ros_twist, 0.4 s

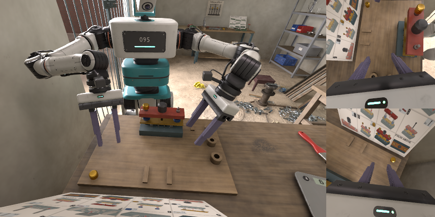R 566 -121 995, 43 9 -90, 21 -98 0, 47. L 553 175 1006, 5 -42 -90, -99 -11 0, 80. Base. Camera 920 21 1390, -80 8 -60, 8 100 3

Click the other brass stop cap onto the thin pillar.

right_twist: {linear: {x: 0.140, y: -0.110, z: -0.084}, angular: {x: 0.02, y: -0.09, z: -0.43}}
right_gripper: {position: 0.047}
left_twist: {linear: {x: 0.000, y: 0.000, z: 0.000}, angular: {x: 0.00, y: 0.00, z: 0.00}}
left_gripper: {position: 0.080}
cmd_vel: {linear: {x: 0.000, y: 0.000}, angular: {z: 0.000}}
